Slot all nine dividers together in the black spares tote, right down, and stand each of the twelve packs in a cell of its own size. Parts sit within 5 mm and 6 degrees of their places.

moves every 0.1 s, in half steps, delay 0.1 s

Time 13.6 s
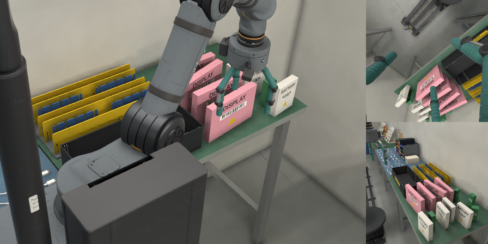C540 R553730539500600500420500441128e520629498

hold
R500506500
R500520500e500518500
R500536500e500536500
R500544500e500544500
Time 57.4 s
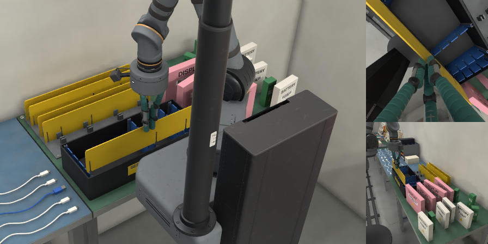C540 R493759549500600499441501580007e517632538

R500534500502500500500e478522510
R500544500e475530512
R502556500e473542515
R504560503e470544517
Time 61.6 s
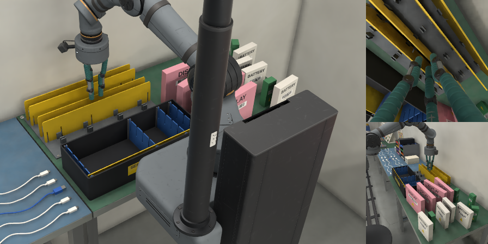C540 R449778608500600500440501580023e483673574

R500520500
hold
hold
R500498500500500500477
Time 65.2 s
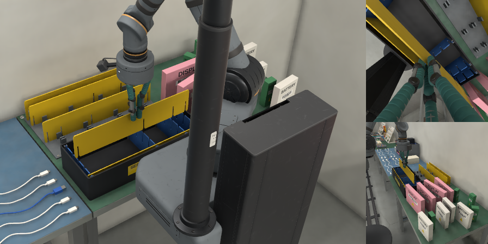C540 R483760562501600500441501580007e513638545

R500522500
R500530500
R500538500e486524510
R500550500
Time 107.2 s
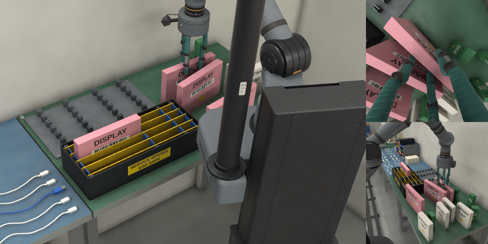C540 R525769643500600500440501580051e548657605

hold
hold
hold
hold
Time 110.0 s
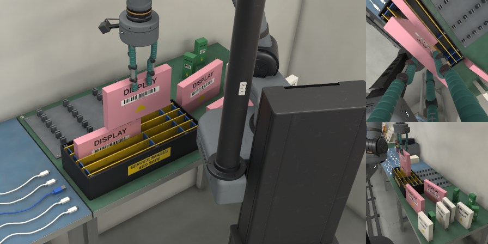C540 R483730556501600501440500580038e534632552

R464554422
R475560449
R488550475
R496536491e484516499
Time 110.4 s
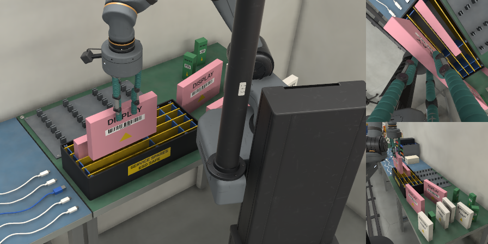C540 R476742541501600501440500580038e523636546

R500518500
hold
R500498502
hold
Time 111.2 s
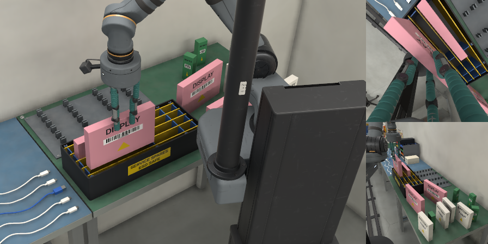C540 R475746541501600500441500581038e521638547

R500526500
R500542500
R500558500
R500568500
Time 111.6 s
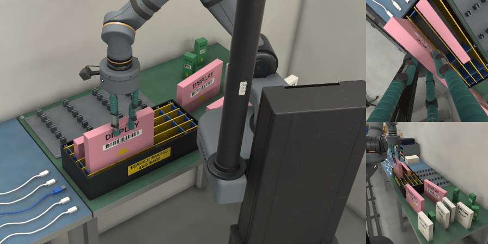C540 R475754541501600500441500581038e517641546

R500568500
R500552500
R502532500
R502514500
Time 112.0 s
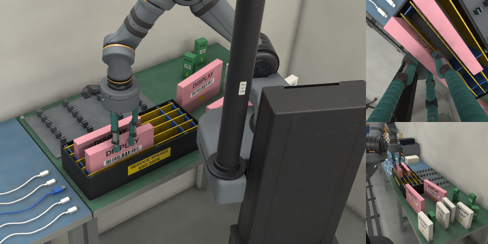C540 R475767541501600500441501581038e511647545

hold
hold
R500500500500500500510
hold
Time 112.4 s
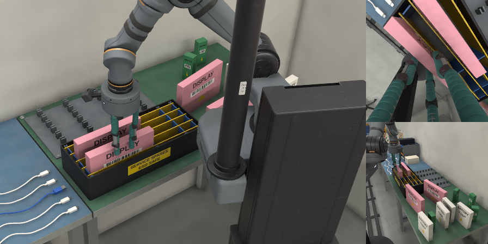C540 R475768541501600500441500581038e510648545

hold
hold
hold
hold
R500480500
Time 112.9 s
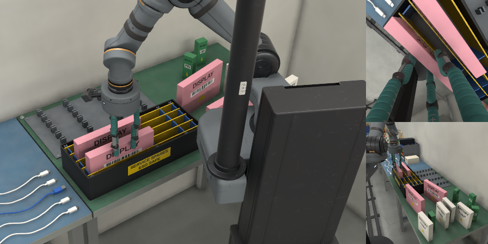C540 R475768541501600500441500581048e510648545

R504458503
R516450521500498500500
R532454547500498500503
R549466576500496500500
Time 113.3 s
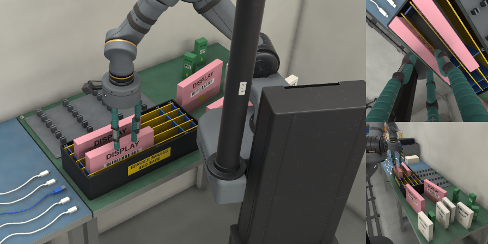C540 R477760544500600500440500580049e518642549

R560480594500494500500
R565490599500494498500
R567494600500494498500
R567498600500492498500
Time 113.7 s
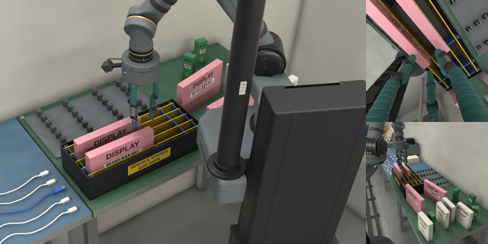C540 R490756563500600500437500578051e531638560

R567500600500492498500
R567500600500492500500
R565500599502492500500
R565500599502492498500
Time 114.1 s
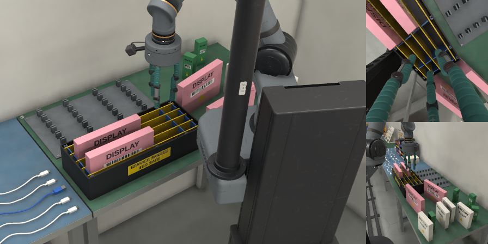C540 R505755585500600499432501574051e542637571

R565500599502492498500
R567502600500492498500
R567502600500492500500
R565506597502494500500
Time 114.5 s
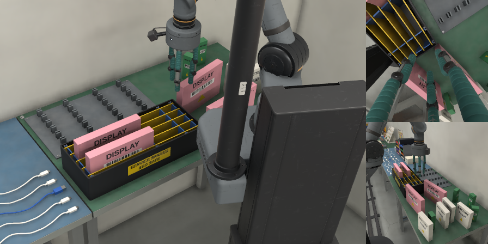C540 R519756606501600499428501569051e551639582

R562510595502494498500
R554514581502496498500
R543518565502496500500
R527520542
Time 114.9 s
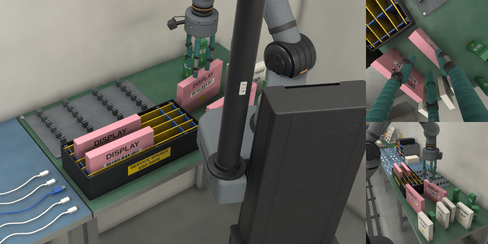C540 R531758623500600499425501567051e556643590

R514518521
R504512509
hold
hold
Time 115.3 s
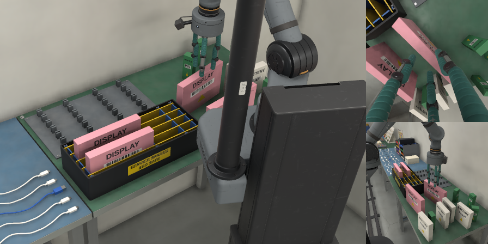C540 R535761629500600499425501566051e557646595

hold
R498514498
R498528498502498498500
R500530500
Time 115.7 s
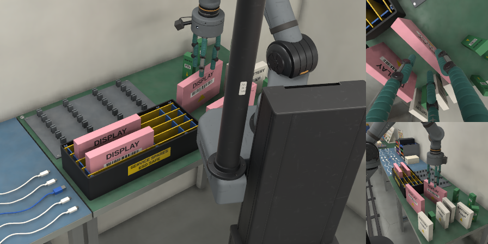C540 R535763629500600499425501566051e556647596

R500522502500500500500
R500512500
hold
hold
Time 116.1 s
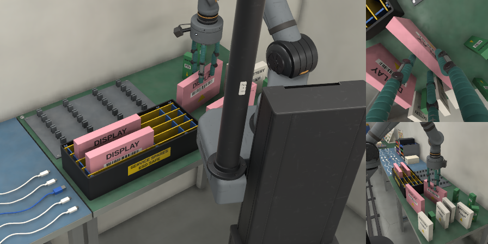C540 R535767629501600500424501565051e555649597

R500500500500500500476
R500500500
hold
hold
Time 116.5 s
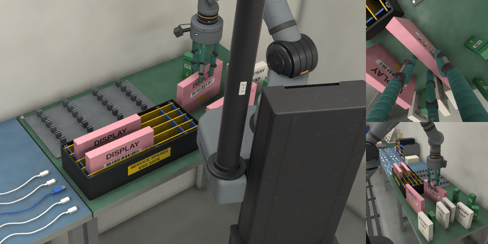C540 R535767629501600500424501565040e555649597

hold
hold
hold
hold
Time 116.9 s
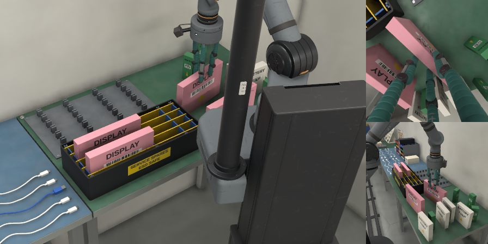C540 R535767629501600500424501565039e555649597

R500478500
R500450498
R496418497500502500500
R493396493500504500500
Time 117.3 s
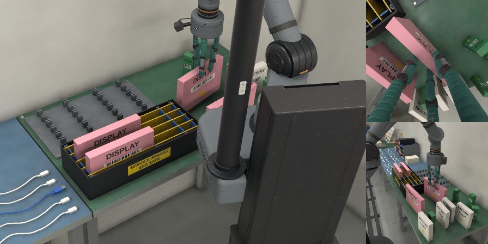C540 R535758629501600500425501566038e558644593

R486386487500506500500
R478388478500506498500
R458404462500506498500
R441424446500506500500
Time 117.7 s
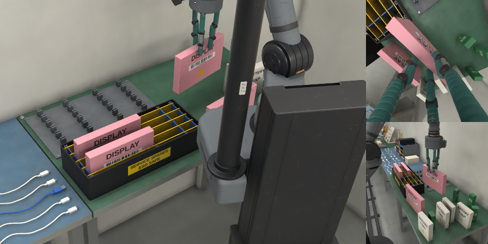C540 R529734624501600501428500569038e560635581

R425454431498506500500e479488461
R417480422498506500500e467496470
R411496419498506500500
R412500417500506502500
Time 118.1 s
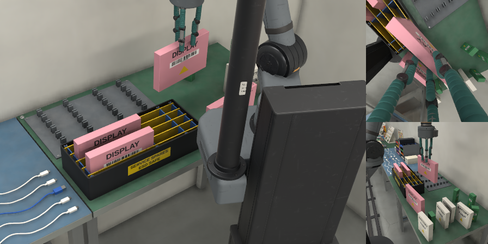C540 R512728609501600500431501572038e553633573

R412500417500506502500
R414500417500508502500
R413500419498508500500
R413500419498506500500
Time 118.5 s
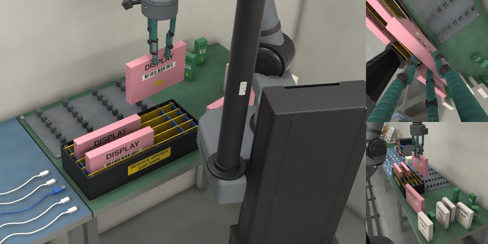C540 R493728591501600500435501576038e542633567

R413500419500506502500
R413500419500506502500
R415500419500504502500
R418504424500504502500
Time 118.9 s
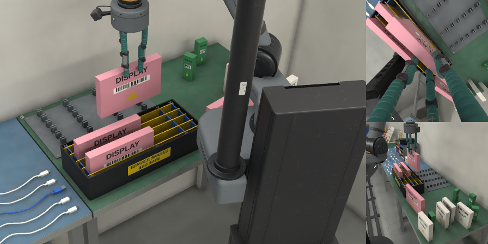C540 R474729573501600500439501579038e528636560

R431506434500504502500
R445508447
R462508464500502502500
R477510480
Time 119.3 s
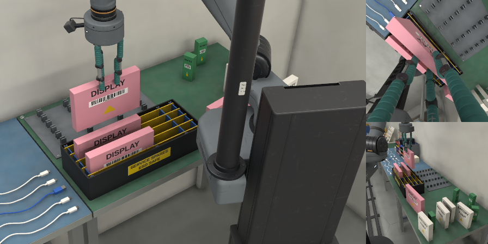C540 R462731562501600500441501580038e517639555

R489506492
hold
hold
hold
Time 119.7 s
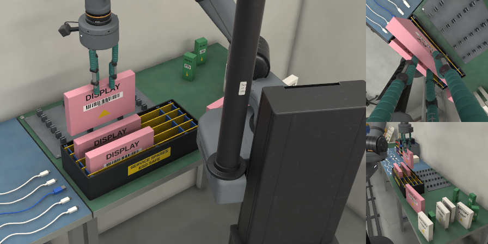C540 R460731561501600500441500581038e516639554

R500504500
R500514498
R502530498
R502544500
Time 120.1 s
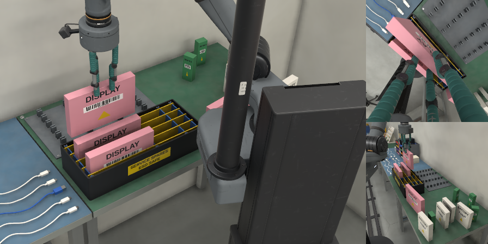C540 R461735560501600500441500580038e515640554

R500550502
R500548500
R500538500
R500532500
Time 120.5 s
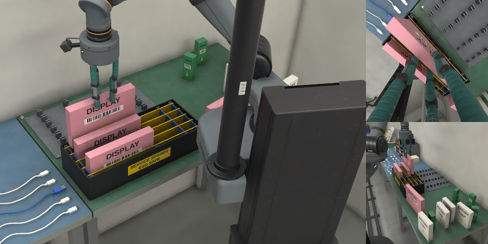C540 R461745560501600500441501581038e512643555

R500538500
R500548500
R500556500
R500558500
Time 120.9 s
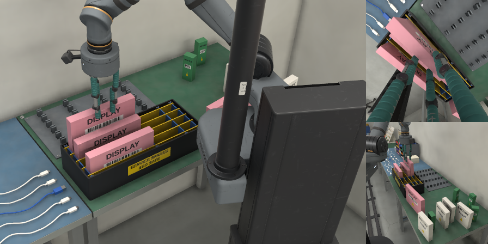C540 R460756560501600500441501580038e508647556

R500546500e487528506
R502530500
R502512500
hold
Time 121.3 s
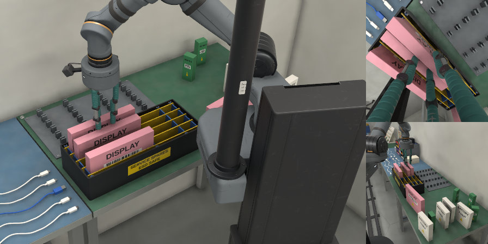C540 R461763560501600500441500581038e506652556

hold
R500500500500498500510
hold
hold
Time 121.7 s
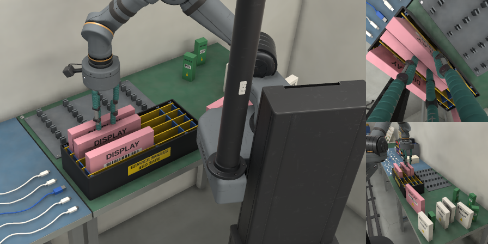C540 R461763560501600500440500580043e506652556

hold
hold
hold
hold
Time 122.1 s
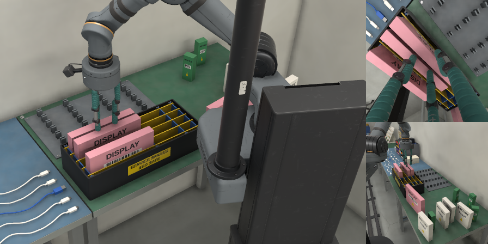C540 R461763560501600500440500580049e506652556

R515488507
R534476514500500500503
R566478528
R594486540498498500500
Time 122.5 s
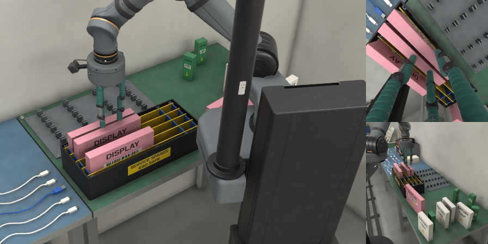C540 R468760564500600500440500580052e513647558

R610492545498496498500
R612496545500496498500
R610498545500496498500
R612498545498496498500
